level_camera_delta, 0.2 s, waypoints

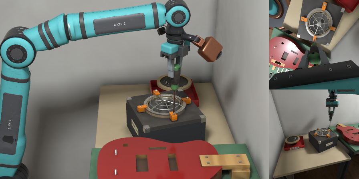R 133 711 1459, 0 100 0, 68 0 73, 31. Base. Camera 1814, -1 47 88, 100 2 0

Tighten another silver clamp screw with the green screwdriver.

R500500499500424499492 B501501500
